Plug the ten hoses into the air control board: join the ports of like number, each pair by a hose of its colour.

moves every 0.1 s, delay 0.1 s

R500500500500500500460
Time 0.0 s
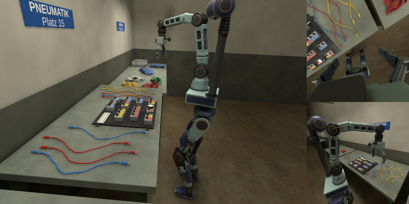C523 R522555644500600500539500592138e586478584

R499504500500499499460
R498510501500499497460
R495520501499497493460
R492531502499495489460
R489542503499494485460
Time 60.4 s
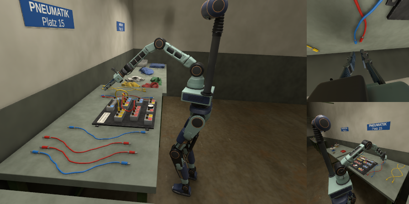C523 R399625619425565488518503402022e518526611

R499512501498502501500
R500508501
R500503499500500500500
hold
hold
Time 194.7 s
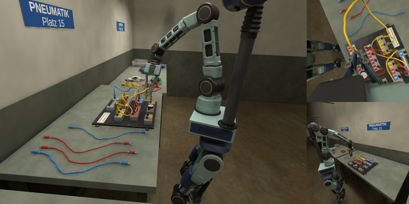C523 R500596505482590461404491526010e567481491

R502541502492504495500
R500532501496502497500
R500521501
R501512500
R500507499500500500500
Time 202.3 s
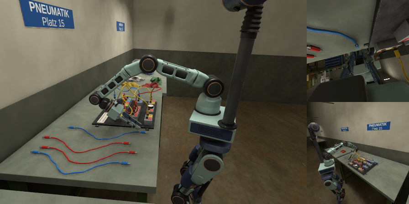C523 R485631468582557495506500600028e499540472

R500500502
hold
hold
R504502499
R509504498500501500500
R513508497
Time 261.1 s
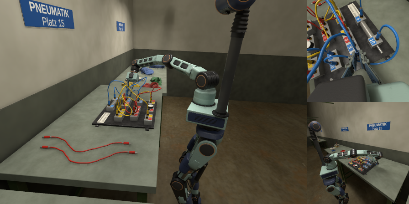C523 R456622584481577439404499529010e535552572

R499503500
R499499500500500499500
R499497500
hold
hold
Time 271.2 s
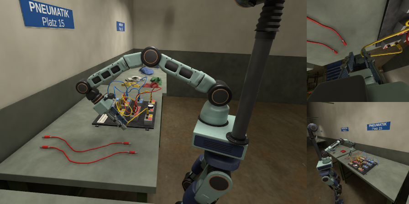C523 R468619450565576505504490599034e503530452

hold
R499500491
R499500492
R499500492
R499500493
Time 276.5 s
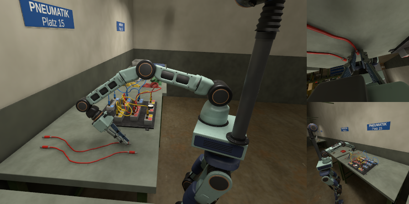C523 R471638439570571494508500600016e497545451

hold
hold
hold
hold
hold
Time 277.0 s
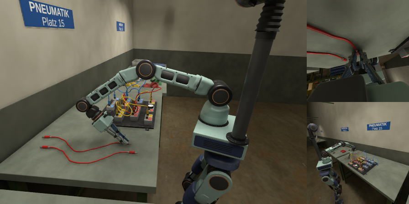C523 R471638439570571494508500600012e497545451

R500494500500500501500
R500485500500500502500
R501472500500500505500e510468506
R501460501499499508500e519453510
R501450503499499513500
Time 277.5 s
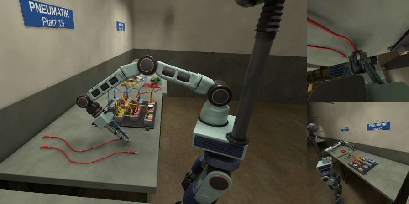C523 R471632439568573495508500600012e500537453

R502445503499500516500
R503443505498499517500
R503444508498499518500
R502444512499499518500
R502445517499499518500
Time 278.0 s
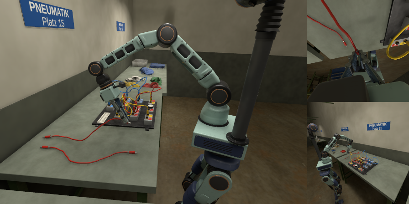C523 R472602442542590494505504600012e522503456

R502451524499499519500
R501461531499499519500
R499472541499499519500
R499484548499498518500
R499495554499498519500
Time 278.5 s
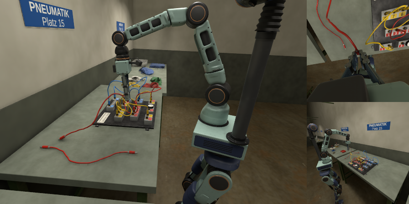C523 R474579457507600494501506600012e552483455

R500502557500499520500
R502507558500499520500
R503509557501499520500
R504511558501499520500
R505511557501499520500
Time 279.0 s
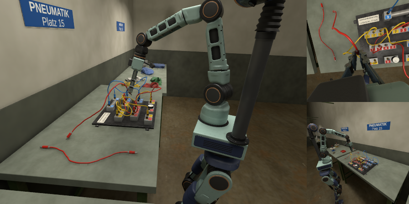C523 R475580490467594494496505600012e568479456

R506512557500499520500
R506512555500499519500
R504511550501499517500
R503510543502499515500
R502507530501499511500
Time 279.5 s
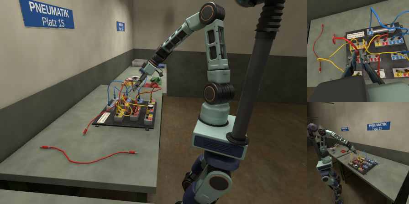C523 R478586517439579494493503600012e571482469

R502504518501500507500
R500501508
R500500502500500501500
hold
R500500500
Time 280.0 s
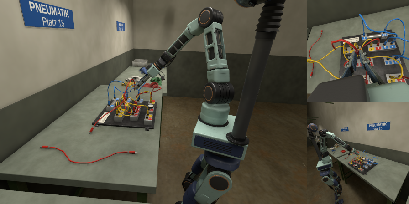C523 R479588527430572495493500600012e573485477

hold
hold
hold
hold
R502503500
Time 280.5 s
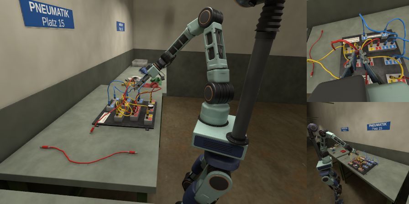C523 R479588527430572495493500600012e573485477

R504508500
R505517501500500501500
R504527501e503510521
R503536501
R502541500
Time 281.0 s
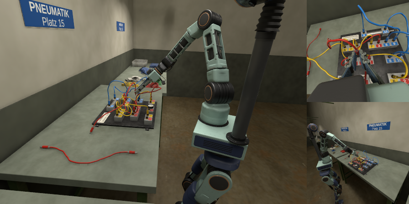C523 R481597527430571495493500600012e574487482

R500539499
R499531500500500500500
R498522500
R497514500
R496507500
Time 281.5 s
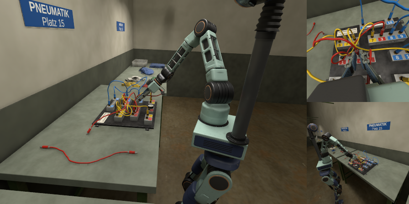C523 R481615527430571494492501600012e574497498

R497502500
R498500500
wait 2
R500500500
hold
R501503501500500501500
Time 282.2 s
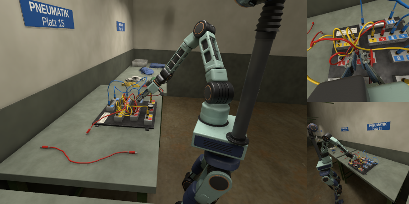C523 R480616527430571494493500600012e573498498

R502506502
R502507501499500501500
R501508500
R500508500
R500507500
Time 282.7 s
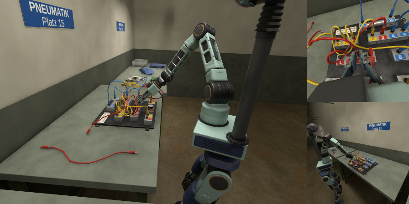C523 R480620528429570494493501600012e575501502

R500505500
R500504500
R500504500500500499500
R500505500
hold
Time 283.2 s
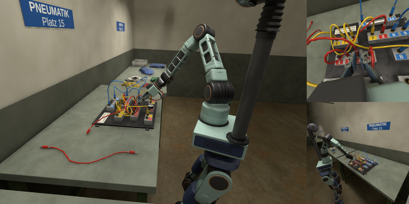C523 R480621528429570494493501600012e575502503

hold
R500509500500500498500
R500514500
R500515500500500498500
R499517500500500497500
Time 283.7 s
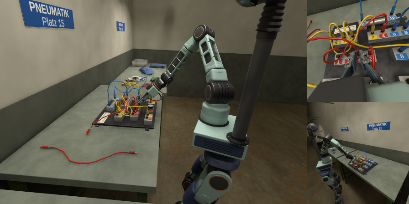C523 R480622528428570494492500600012e575504505

R499518500
R499516500
R500516500
R500515500
R500509500499500497500
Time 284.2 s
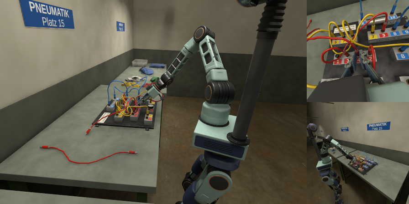C523 R480623528428570494492500600012e575505506

R500503500499500499500
R500499500
R500497500499500500500
hold
hold
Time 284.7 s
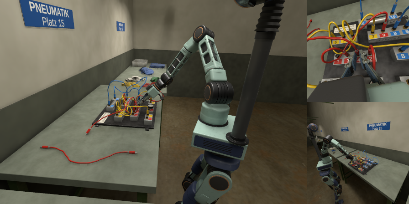C523 R480623528429570494492501600012e575504505

R501497500500500501516
hold
hold
R501500500
hold
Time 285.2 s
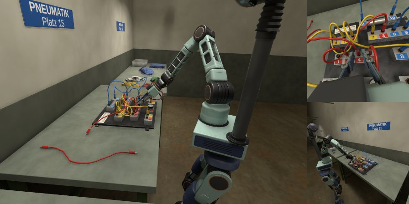C523 R480622528428569494492500600028e575504505

hold
hold
hold
R504495500
R509488501499501499500
R514476502497504499500
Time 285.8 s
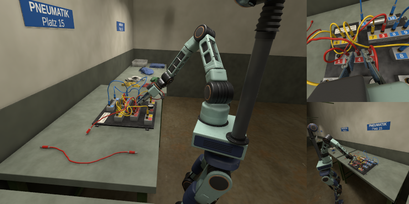C523 R482620528429570494493501600028e576501503

R515464501494506498500
R513453500490510496500
R506448496487513495500
R495454489485516494500
R484462480484518493500
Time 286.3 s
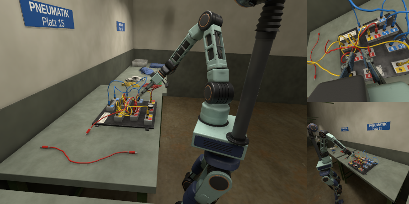C523 R487598527431573495511517598028e575488484

R473476470484518493500
R465487462484519493500
R460495458485520494500
R459498456485520494500
R458500454485520494500
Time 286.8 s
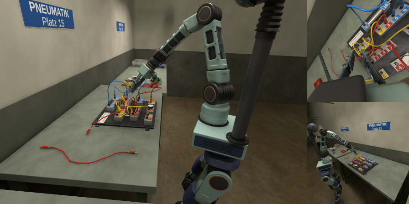C523 R467589506440580495550542576028e566482466

R459503455486521494500
R460505456486521494500
R460507456486521495500
R461514457487522495500
R463521458487522494500
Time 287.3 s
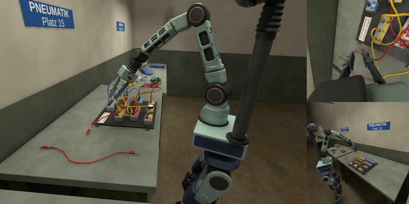C523 R447592485446584496575551542028e554484460

R465528461488521494500
R467533463489522495500
R469537464489522495500
R470538466489522495500
R474538472490520496500
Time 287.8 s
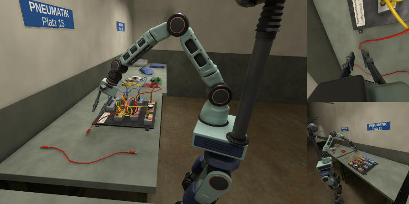C523 R428609465454589497589546497028e531494449

R480535478492517497500
R489527487495511498500
R495521493497506499500
R498513498
R499507499
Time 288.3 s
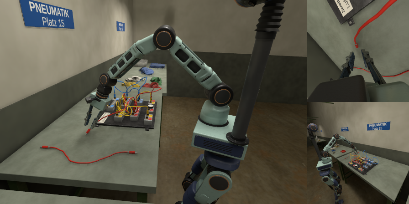C523 R420625456458591497588539473028e516507441

hold
hold
hold
R498504500500501500500
R495509500
R493514501500502500500
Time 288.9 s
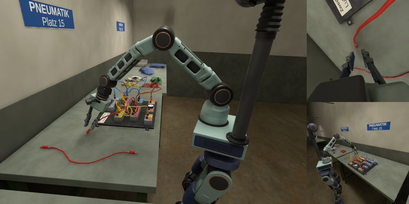C523 R419627456458591497587540472028e514509442

R492516502
R494515505500501501500
R497512508
R498507507
R499504504
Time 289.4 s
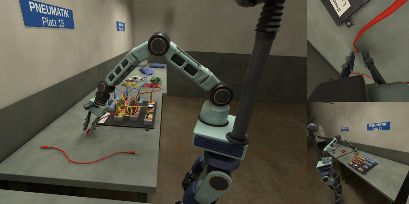C523 R416634459457590498587540470028e511514444

hold
hold
hold
R500500500500500500472
hold
hold
